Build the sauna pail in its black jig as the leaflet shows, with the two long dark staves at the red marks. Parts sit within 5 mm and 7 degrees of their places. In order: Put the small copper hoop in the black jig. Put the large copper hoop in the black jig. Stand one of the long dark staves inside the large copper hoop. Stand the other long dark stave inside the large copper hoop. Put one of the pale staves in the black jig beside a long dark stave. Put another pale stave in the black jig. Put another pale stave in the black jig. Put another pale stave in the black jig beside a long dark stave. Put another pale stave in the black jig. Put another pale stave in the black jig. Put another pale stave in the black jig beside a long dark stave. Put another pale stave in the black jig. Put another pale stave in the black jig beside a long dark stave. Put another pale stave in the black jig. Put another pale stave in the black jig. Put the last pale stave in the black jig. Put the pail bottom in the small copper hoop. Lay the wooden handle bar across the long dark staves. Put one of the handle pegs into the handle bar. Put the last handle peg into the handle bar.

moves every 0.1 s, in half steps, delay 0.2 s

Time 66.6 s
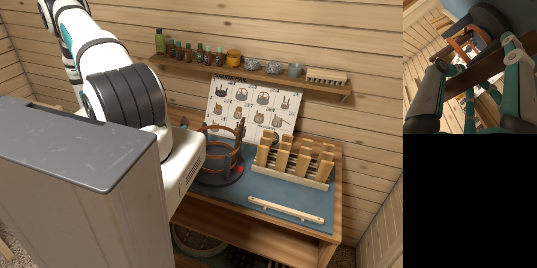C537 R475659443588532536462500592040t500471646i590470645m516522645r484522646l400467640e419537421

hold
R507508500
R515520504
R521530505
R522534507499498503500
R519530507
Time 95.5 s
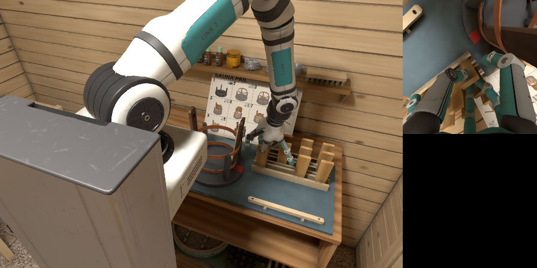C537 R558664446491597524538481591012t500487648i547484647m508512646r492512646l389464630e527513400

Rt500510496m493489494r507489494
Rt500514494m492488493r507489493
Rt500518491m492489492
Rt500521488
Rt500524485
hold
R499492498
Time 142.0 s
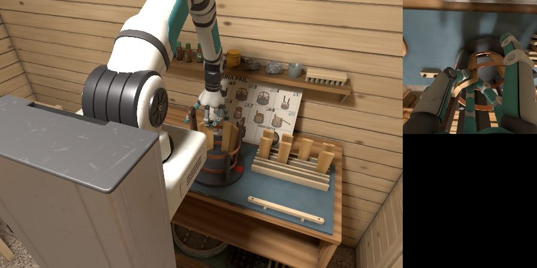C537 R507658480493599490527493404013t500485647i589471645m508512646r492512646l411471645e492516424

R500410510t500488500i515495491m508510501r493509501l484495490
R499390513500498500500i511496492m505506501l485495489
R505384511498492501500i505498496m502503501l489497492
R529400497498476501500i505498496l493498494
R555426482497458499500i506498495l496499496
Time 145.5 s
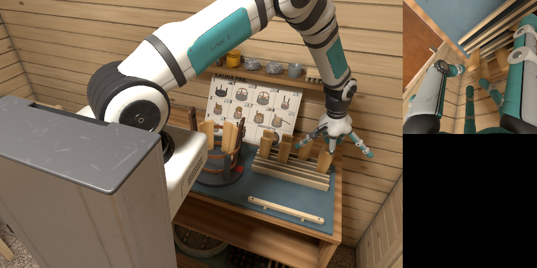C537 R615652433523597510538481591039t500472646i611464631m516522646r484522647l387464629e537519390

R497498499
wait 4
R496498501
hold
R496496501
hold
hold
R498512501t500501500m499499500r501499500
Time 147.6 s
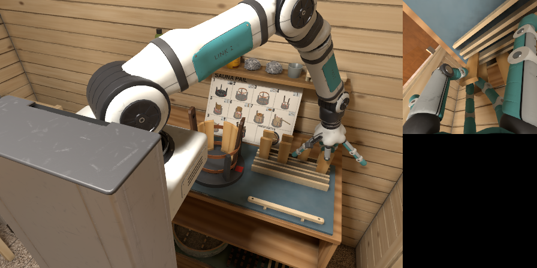C537 R615664436523597510537482591020t500481647i611464631m510514647r490514647l387464629e540529393

Rt500506500m497495500r504495500
Rt500502499m499498499r501498499
R498492497t500511493i500500499m494491493r506491493l501500501
R498480497t500522484i498501502m488483486r512483485l504501504
R498458497t500530475i495502504m483477479r516477478l507502506
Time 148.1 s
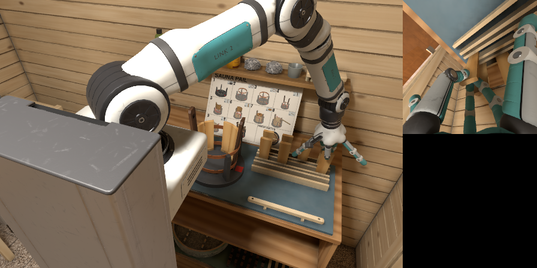C537 R615663436523597510537482591011t500485648i611464631m508510648r493510648l387464629e540529393

R496434498t500529477i494502505m484478481r515477480l507502506
R496414498i494502505l506502505
R498392497t500528479i494502505m485478481l506502505
R499376498i495502504l506502505
R497370499
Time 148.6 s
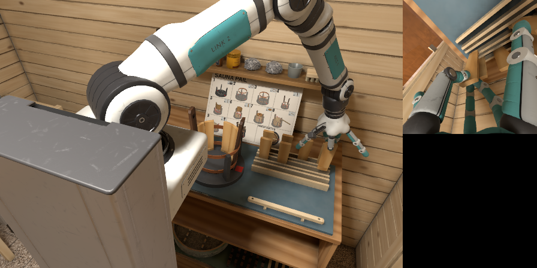C537 R615648436524597510537481591007t500488646i604466637m506509646r494509646l395466636e535515390

R488380503500508500500
R467406515499528503500
R445440525499546503500
R430472533499558503500
R423490536499564503500
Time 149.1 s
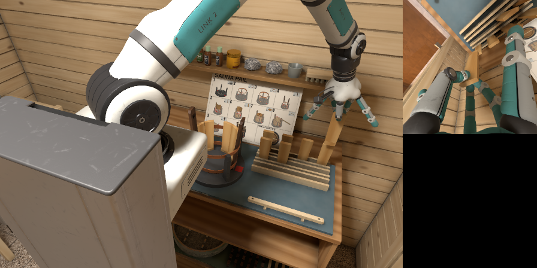C537 R610618438524597507549481585007t500488646i600468640m506509646r494509646l400468640e523499388

R423498536499566503500
R424498534499566503500
R424496534499566503500
R423496536499566503500
R423498536499566503500
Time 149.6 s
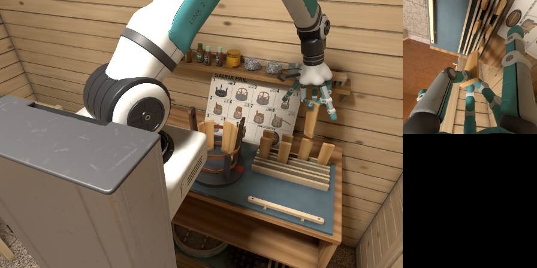C537 R590616448522597492589483542007t500488646i600468640m506509646r494509646l400468640e515497395

R424500534501566504500
R426498533501566504500m486477480r514476480
R427498535499566503500
R424498534499564503500
R424498534501564504500
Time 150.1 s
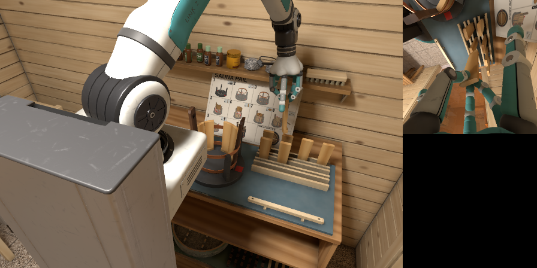C537 R569616458511598481597486482007t500488646i600468640m506509646r494509646l400468640e509499403

R425498536502566503500
R427500535502566503500
R427500535501564502500
R426502538501564502500
R426502538504566502500
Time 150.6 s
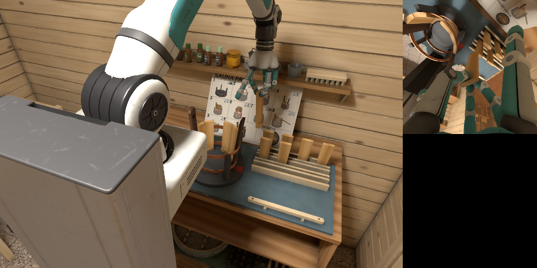C537 R548616468496598480569488429007t500488646i600468640m506509646r494509646l400468640e504501408

R428502537504566502500
R428500537504564502500
R430502535503562501500r513476480
R436502531501556502500
R449500525501546502500
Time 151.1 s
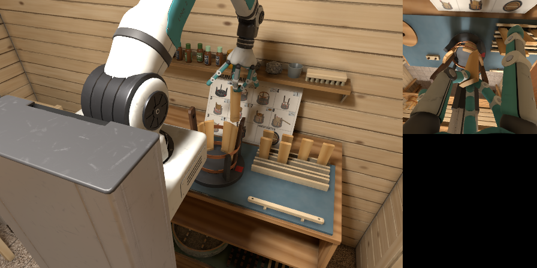C537 R528617479485598488516490402007t500488646i600468640m506509646r494509646l400468640e498500410

R465498519503532501500
R480498509503520501500
R491498501
hold
hold
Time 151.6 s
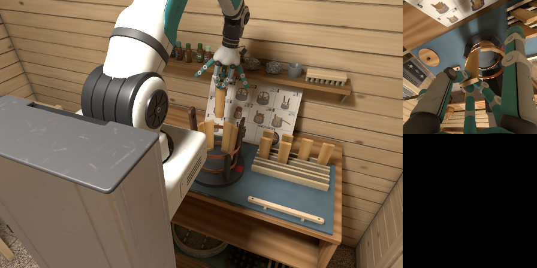C537 R517618485482598494483491402007t500488646i600468640m506509646r494509646l400468640e495499411

hold
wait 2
Rr512475480
R502498496
R504498495
hold
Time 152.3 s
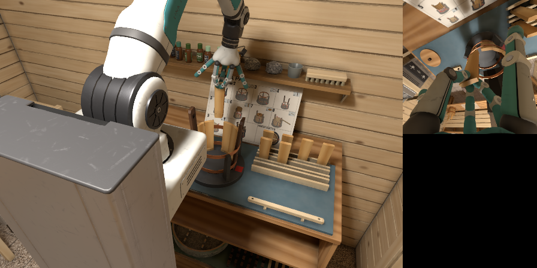C537 R517618485482598494484491402007t500488646i600468640m506509646r494509646l400468640e495499411

hold
hold
R501512497
R502526496500502500500m487477481
R501530494
R502528492497502499500
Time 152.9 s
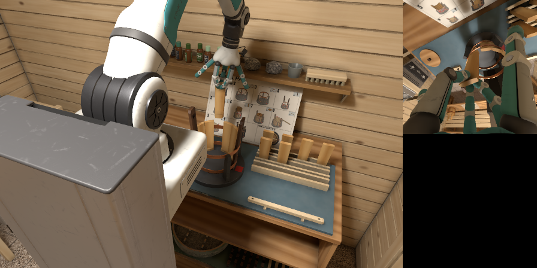C537 R518619485482598494484491402007t500488646i600468640m506509646r494509646l400468640e495500411

R500520486
R499510481
R498510482
R498518487
R500528493
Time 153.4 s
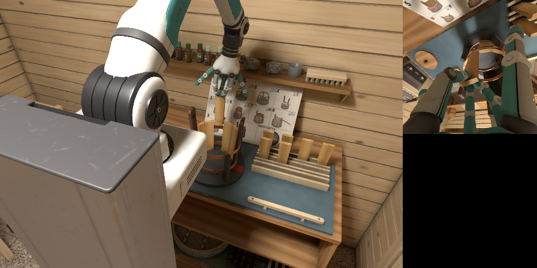C537 R518626483482598493482490402007t500487646i600468640m506509646r494509646l400468640e496502413

R501532494
R499538496
R499546496
R499548496
R501548494500500500500
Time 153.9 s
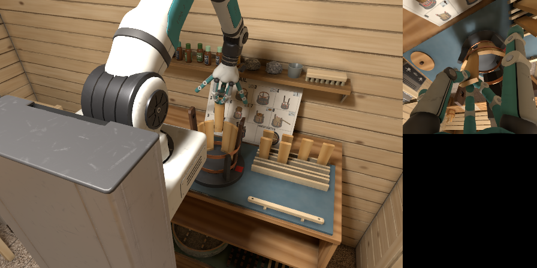C537 R517634481482598493482490402007t500487646i600468640m506509646r494509646l400468640e497505415

R501548494
R499546496
R499538496
R499530496
R502526496503500501500
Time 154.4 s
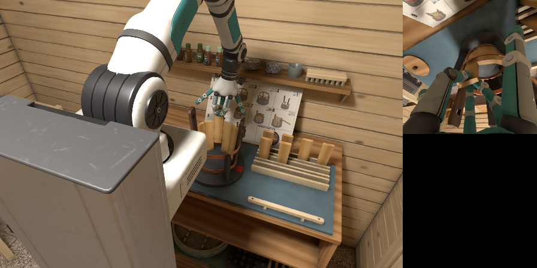C537 R517649480482598492482489402007t500487646i600468640m506509646r494509646l400468640e500514420

R501526494504500499500m488476481r511474480
R501524497
R499520496500500500500
R501518497
R501514497
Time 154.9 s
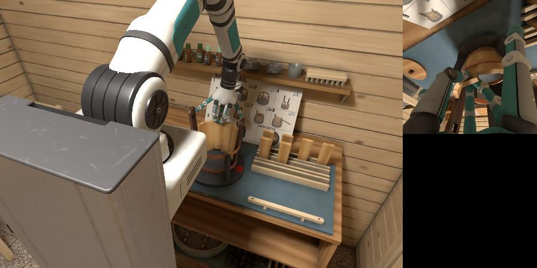C537 R517656480482598494482491402007t500487646i600468640m506509646r494509646l400468640e501518422

R501508497
hold
hold
hold
hold
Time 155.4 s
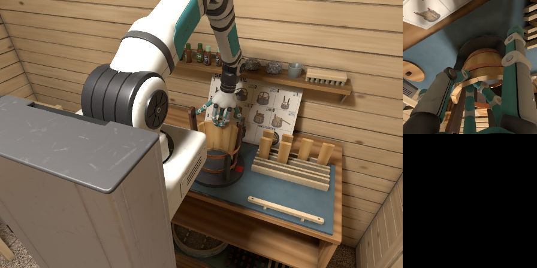C537 R517659480482598494482491402008t500486647i600468640m506509646r493509646l400468640e501520423

R501500497t500515491m494487492r506486491
Rt500501500m500499500r500499500
Rt500499500m500501500r500501500
Rm500501500r500501500
R501500497t500500499m500500499r500500499
R501494497t500500499m501500499r499500499
R502480499t500496499i501500499m503504499r497504499l499500499
R501462502t500491500i506498495m506508500r493509500l493498495
R502436506t500487500i509497493m508511500r492511500
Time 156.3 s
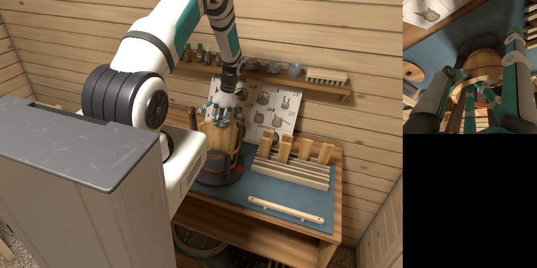C537 R517657480482598494482491402013t500484646i600468640m508511646r492511646l400468640e501519423

R502414511t500491501i509497493m507509501l492497493
R505392514498498501500l493498494
R509384513499492498500t500500501i507497493l494498494
R522398504501472494500t500501500
R534422489500452490500i505498495l497499498
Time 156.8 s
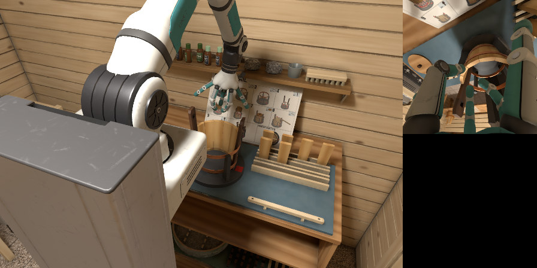C537 R518634483483598494485491402039t500472647i608465634m516522646r484522646l390464632e498506416

R541450479501436487500
R546472471503428486500
R546482469503426486500
R548484467504426485500
R548484467504426485500
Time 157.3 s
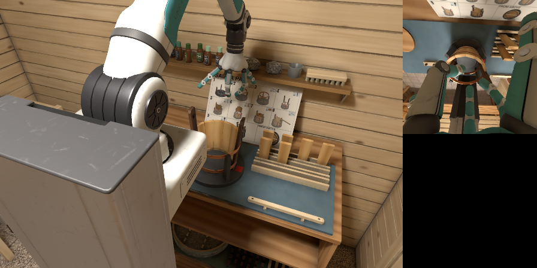C537 R530621478499600490541492409039t500473647i613463629m516522646r484522646l387464629e496498409

R550482466507428486500
R550482466509428489500
R549482465510428490500
R546482469513432494500
R543484471512436497500
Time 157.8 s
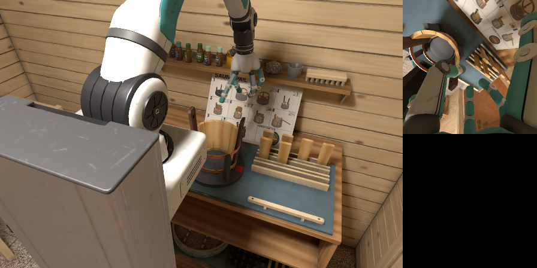C537 R542617471513599501586489450039t500473647i613463629m516522646r484522646l387464629e496491402

R541486472511440495500
R540486473511444495500
R538486474511446498500
R535488474511448498500
R536486475511450498500
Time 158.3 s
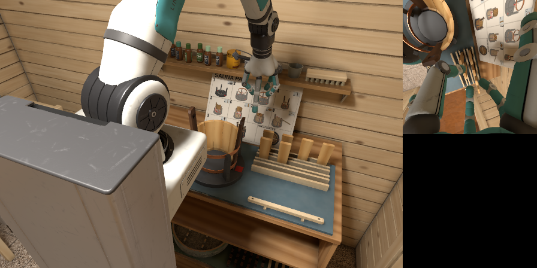C537 R554613464511597521599488508039t500473647i613463629m516522646r484522646l387464629e500485390

R538486474510450500500
R543486474510446500500
R546486471511444502500
R549484469511440505500
R554482466511434505500
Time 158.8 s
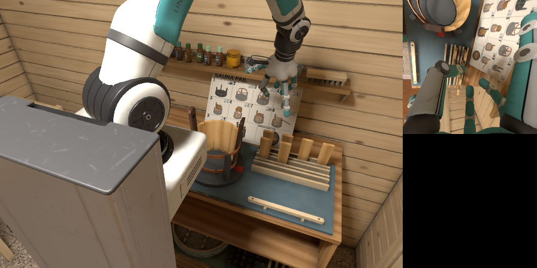C537 R565610457497594533584485552039t500473647i613463629m516522646r484522646l387464629e508486384

R557480466512434507500
R552482467510442508500
R543486474506454506500
R526490482505466504500
R515494490504480502500
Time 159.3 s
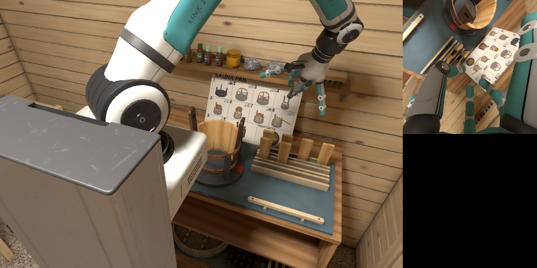C537 R577605450474591534549482585039t500473647i613463629m516522646r484522646l387464629e519493383

hold
hold
R496498498
hold
hold
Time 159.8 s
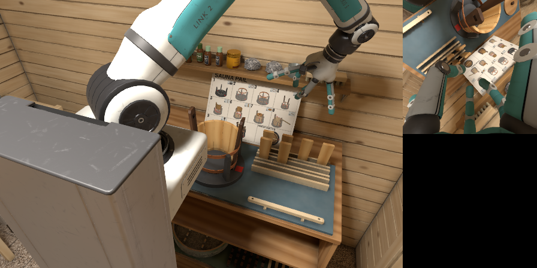C537 R580605448469590532538481591039t500473647i613463629m516522646r484522646l387464629e524497383

hold
R496498501
hold
hold
R499498498500498500500
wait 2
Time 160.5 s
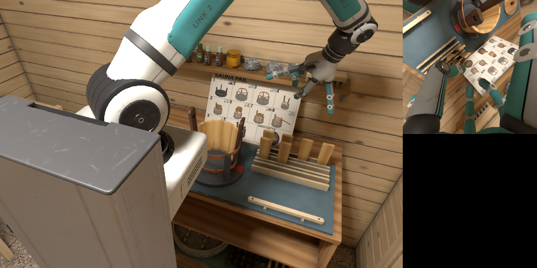C537 R580605448469590532538481591039t500473647i613463629m516522646r484522646l387464629e524497383

R496504498
R496512498e498514501
R497524499e498528501
R499534498e500538500
R499544498e501542502
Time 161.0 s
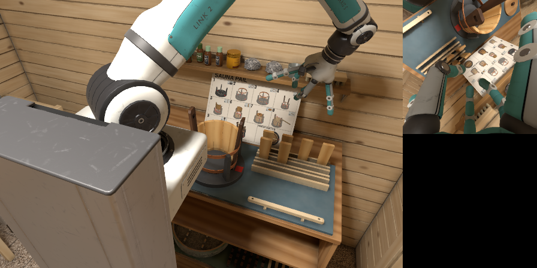C537 R580607448469590532537481591039t500473647i613463629m516522646r484522646l387464629e524500383

R498550497e504546502
R499544498e501544502
R499538498e500540500
R499538498e500538500
R497536499e498538501
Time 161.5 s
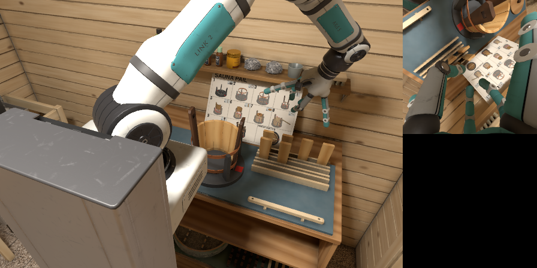C537 R580619448469590532537481591039t500473647i613463629m516522646r484522646l387464629e525512383

R497534499e497538499
R498536497e498540501
R498540497e500542500
R499540498e500542500
R499536498e498540501
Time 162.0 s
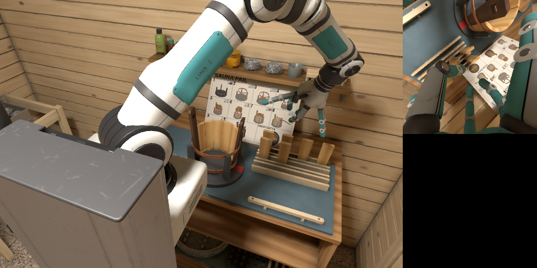C537 R580629448469590532537481591039t500473647i613463629m516522646r484522646l387464629e524520383

R499534498e498540501
R497538499e498542501
R497540499e498542501
R499540498e500542500
R499540498e500542500
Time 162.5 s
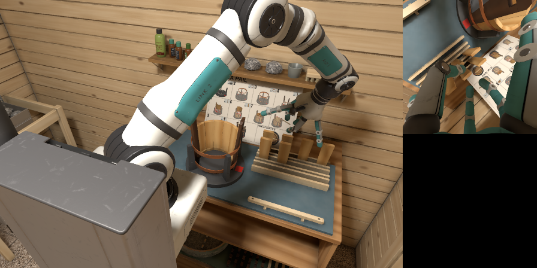C537 R580640448469590532537481591039t500473647i613463629m516522646r484522646l387464629e524531383

R499538498e500540500
R499530498e497536499
R499518498e496528498
hold
hold
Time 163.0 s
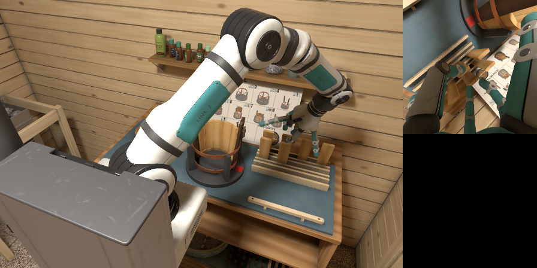C537 R580651448469590532537481591039t500473647i613463629m516522646r484522646l387464629e524542383

hold
hold
hold
R498514501t500502500m499499500
R501528504499500498500t500505500m497496500r502497500
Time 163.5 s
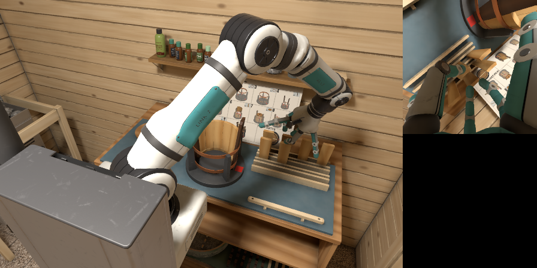C537 R580652448469590532537481591039t500473647i613463629m516522646r484522646l387464629e524544383

R502538506t500505500
R500540507t500505500m497496500
R500538507t500505500m497496500r502497500
R502530506501502497500t500505500m497496500r502497500
R499516503t500505500m497496500r502497501
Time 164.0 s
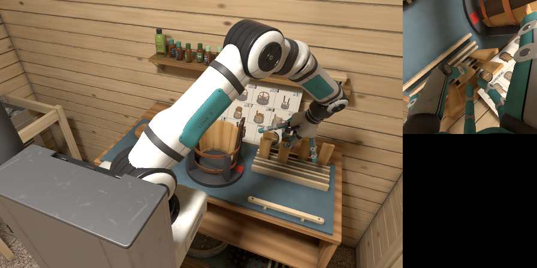C537 R580659449469590531537482591030t500478647i613463629m514519647r486520646l387464629e527548385

R497506499t500505500m497496500r503497500
R499500498t500505500m497496500r503496500
Rt500506500m497496500r503496500
R499498498t500506500m497495500r503496500
Rt500500499m500499499r503496500
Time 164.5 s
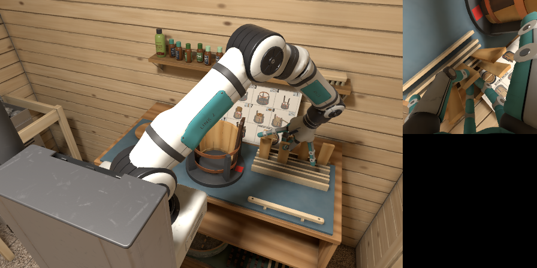C537 R581664450470590531538481591016t500486647i613463629m509513647r489515647l387464629e528550386

Rt500501499m499497499r501499500
R499492498t500513493i498501502m493490494r505492495l502500502
R499476498t500525484i496501504m488483487r510485488l506502505
R498454497t500532475i494502505m483476479r515478481
R498430497i494502505l506502505
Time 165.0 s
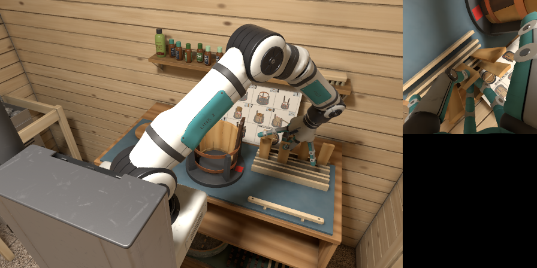C537 R581663450470590531538481591011t500489647i612464630m507512647r492512647l388464630e527549386

R496406498i494502505m486475480l506502505
R497382499t500529477i494502505r512478483l506502505
R497368499i494502504m487475480l506502504
R494364502i494502504l506502504
R474380508499506503500i494502504l506502504
